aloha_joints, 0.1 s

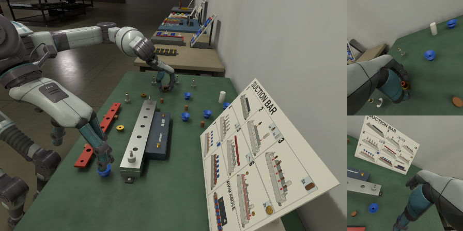R joints 139 52 -83 110 70 -85 62, 776 -195 181, 0 0 -100, 100 -7 0, 119, tips 21 -14 152, 30 130 154, 6 130 155. L joints 135 74 -97 112 55 -92 93, 718 505 27, 0 1 -100, -57 -82 0, 30, tips 22 -32 153, 34 -82 155, 9 -84 154. Torso joints 270. Base. Camera 1069 -444 497, -25 80 -54, 94 33 5
[2.358, 1.295, -1.696, 1.957, 0.966, -1.610, 1.615, 0.25, 0.022, -0.032, 0.153, 0.034, -0.082, 0.155, 0.009, -0.084, 0.154, 2.426, 0.901, -1.456, 1.923, 1.225, -1.490, 1.078, 1.00, 0.021, -0.014, 0.152, 0.030, 0.130, 0.154, 0.006, 0.130, 0.155, 0.270, 0.000, 0.000, 0.000]

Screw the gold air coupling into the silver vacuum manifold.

[2.353, 1.295, -1.697, 1.958, 0.961, -1.606, 1.618, 0.19, 0.022, -0.036, 0.153, 0.034, -0.077, 0.155, 0.009, -0.080, 0.154, 2.426, 0.901, -1.456, 1.923, 1.225, -1.490, 1.078, 1.00, 0.021, -0.014, 0.152, 0.030, 0.130, 0.154, 0.006, 0.130, 0.155, 0.270, 0.000, 0.000, 0.000]
